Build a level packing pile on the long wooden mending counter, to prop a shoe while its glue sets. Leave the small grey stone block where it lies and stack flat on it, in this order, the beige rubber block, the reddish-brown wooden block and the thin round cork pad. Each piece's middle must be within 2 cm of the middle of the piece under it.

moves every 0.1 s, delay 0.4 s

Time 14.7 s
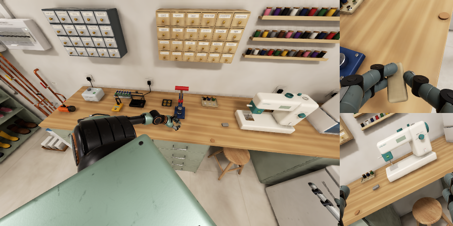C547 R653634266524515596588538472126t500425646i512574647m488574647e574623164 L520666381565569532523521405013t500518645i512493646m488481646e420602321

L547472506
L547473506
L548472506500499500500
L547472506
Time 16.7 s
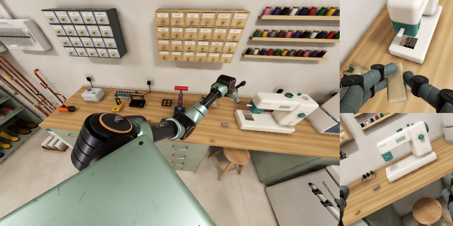C547 R652634266524515596588538472126t500425646i512574647m488574647e573623164 L606618394563570534527522406013t500518645i512494647m488482646e511600324

R499506500e501507503 L499506499e502504501
R499511500e501513502 L498511499e502510501
R499515499e501518501 L498515500e502515501
R499518499e501520502 L499519500e502518501
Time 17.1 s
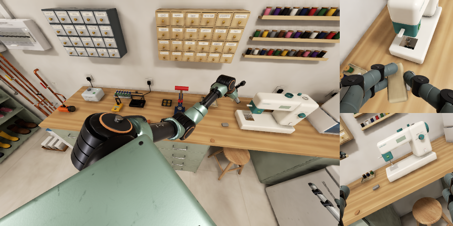C547 R652634266524515596588538472126t500425646i512574647m488574647e573623164 L606618394563569534527521406013t500518645i512494647m488482646e512600324

R498523499e500522503 L499523500e501520500
R498526500e499523504 L499525499e501521500
R499524500e500523504 L498523499e501520500
R499520500e501521503 L498520499e501519501
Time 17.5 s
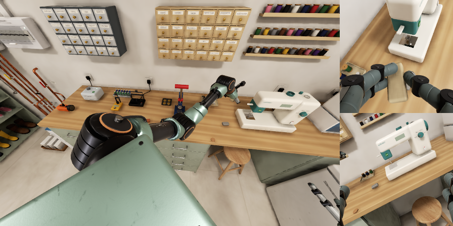C547 R653634266524515596588538472126t500425646i512574647m488574647e573624164 L606618394563569534527521406013t500518645i512494647m488482646e512601324

R499519499e501521502 L498520499e501519501
R498519499e501521501 L498519499e502519501
R499519499e501521502 L499519500e502518501
R499519500e501521502 L499519500e502518501
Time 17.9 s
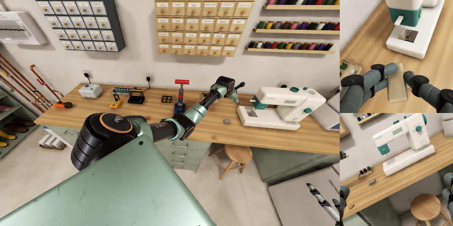C547 R652635266524515596588538472126t500425646i512574647m488574647e573624165 L606620394563569534527521406013t500518645i512494647m488482646e511602324

R499520500e501521503 L499520499e502519501
R499520500e501522502 L498520499e501520501
R499519499e501522502 L498519499e502519501
R499519499e501521502 L499520500e502519501
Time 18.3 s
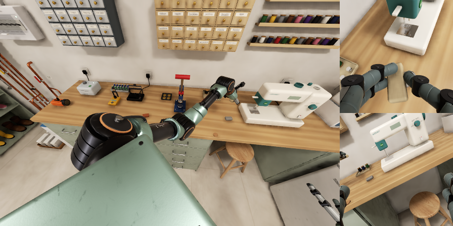C547 R652635266524515596588538472126t500425646i512574647m488574647e573624165 L606620394563569534527521406013t500518645i512494647m488482646e511602324

R498520499e501521502 L499520500e502518501
R498519500e501521502 L499519499e502518501
R499519500e501521502 L498518499e501519501
R499520500e501522503 L498520499e501519501
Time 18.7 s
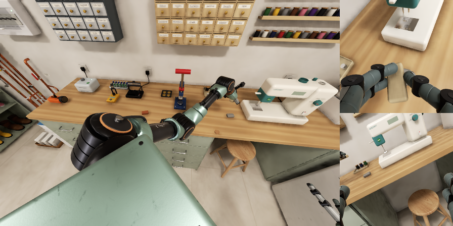C547 R653635266524515596588538472126t500425646i512574647m488574647e573624164 L606620394563569534527521406013t500518645i512494647m488482646e511602324

R499520500e501521502 L498520500e502519501
R499518500e501521502 L499518500e502518501
R499520499e501522502 L499520499e502519501
R499520499e501522502 L499521499e502520501
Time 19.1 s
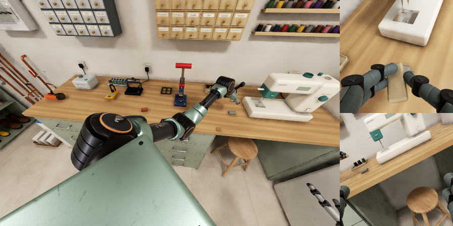C547 R653635266524515596588538472126t500425646i512574647m488574647e573624165 L606619394563569534527521406013t500518645i512494647m488482646e511602324

R499521499e501522502 L499521499e501520501
R499519500e501521502 L499519500e502519501
R499520500e501522502 L499520500e501519501
R499518500e501522501 L498518499e502519501
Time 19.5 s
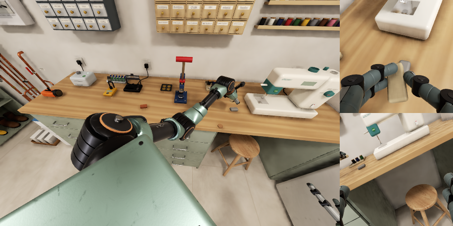C547 R653635266524515596588538472126t500425646i512574647m488574647e573624165 L606620394563569534527521406013t500518645i512494647m488482646e511602324

R499515499e502521500 L498514499e502518502
R499509499e502515500 L499509500e502512502
R499504499e501507501 L499504500e502504501
hold
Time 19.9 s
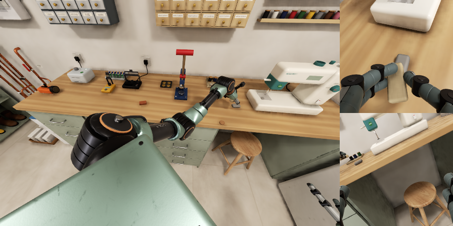C547 R653635266524515596588538472126t500425646i512574647m488574647e573624165 L607620394563569534527521406013t500518645i512494647m488482646e512602324

hold
hold
hold
L509500503500502500500
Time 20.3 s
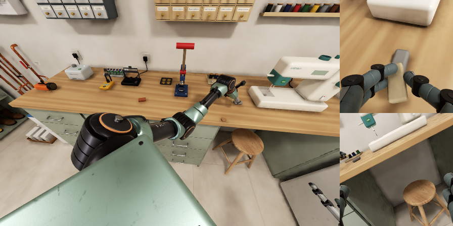C547 R653633266524515596588538472126t500425646i512574647m488574647e573623164 L606618394563569534527521406013t500518645i512494647m488482646e512600324

R499499500 L520500506500504500500
L526501508500505500500
L525504508500505500500t500493498
L516509506500504500500t500492497m500510496
L507512503t500491497m500511496
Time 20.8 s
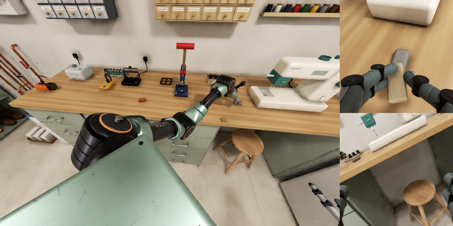C547 R653634266524515596588538472126t500425646i512574647m488574647e573623164 L609618395564569533526522406013t500518645i512494647m488482646e515596325

L501513501500501500500
L499509499t500494498m500509497
L498505499
hold
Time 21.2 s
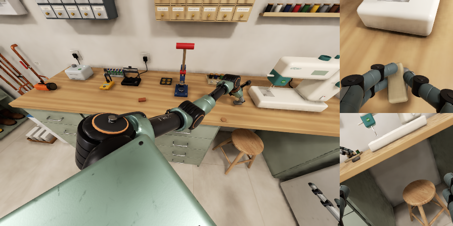C547 R652634266524515596588538472126t500425646i512574647m488574647e573623164 L618621398566570529519521404013t500518645i512494647m488482646e520584328

L498501499t500493498
Lt500492497m500510496
Lt500493498m500508498
Lt500498499m500503499
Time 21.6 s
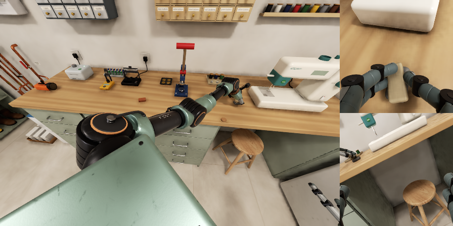C547 R653634266524515596588538472126t500425646i512574647m488574647e573623164 L619625399566569529519521404013t500518645i512494646m488482646e521583329

Lt500501500i500499500m500499500
Lt500502500i500497500m500498500
Lt500503500i500496500m500497500
Lt500504500i500494501m500496500
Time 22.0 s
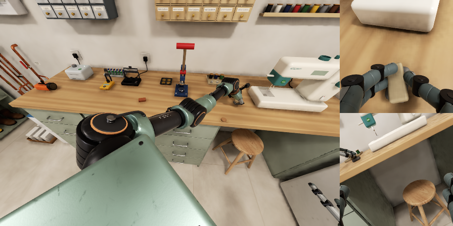C547 R653634266524515596588538472126t500425646i512574647m488574647e573623164 L619625399566569529519521404013t500518645i512494646m488482646e521583329

Lt500510500i500477501m500488500
Lt500507500i500473500
Li500473499
Li500491500m500499500
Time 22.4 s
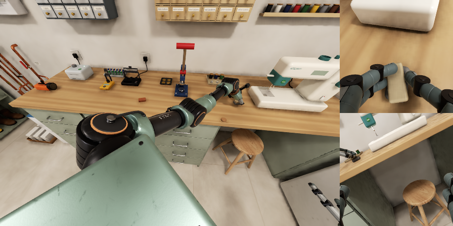C547 R653634266524515596588538472126t500425646i512574647m488574647e573623164 L619625399566570529519521404018t500521645i512493646m488479646e521583329

Li500501500m500503500
Li500506501
hold
hold
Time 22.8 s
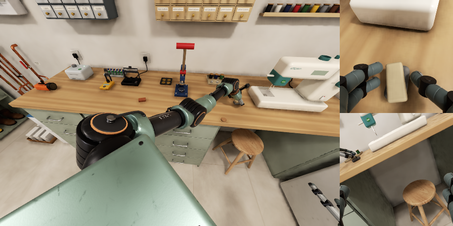C547 R653634266524515596588538472126t500425646i512574647m488574647e573623164 L619625399566570528519521404043t500528645i512467646m488468646e521583328

hold
hold
hold
hold
